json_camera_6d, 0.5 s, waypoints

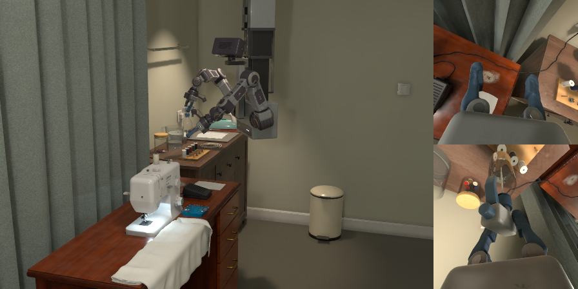R -184 -215 3126, -35 94 -3, 56 18 -81, 21. L -144 -56 2708, -79 59 18, 7 -20 98, 72. Base. Camera 776, 0 -97 -22
{"right": {"position": [-0.184, -0.215, 3.126], "rotation": [0.753, 0.302, 0.585, 0.557, 0.182, -0.810], "gripper": 0.021}, "left": {"position": [-0.144, -0.056, 2.708], "rotation": [-0.608, -0.786, -0.112, 0.074, -0.197, 0.978], "gripper": 0.072}, "base": [0.000, 0.000, 0.000]}

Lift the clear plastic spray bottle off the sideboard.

{"right": {"position": [-0.184, -0.215, 3.127], "rotation": [0.755, 0.302, 0.582, 0.553, 0.183, -0.813], "gripper": 0.000}, "left": {"position": [-0.144, -0.056, 2.709], "rotation": [-0.607, -0.787, -0.112, 0.077, -0.199, 0.977], "gripper": 0.072}, "base": [0.021, 0.158, 0.149]}
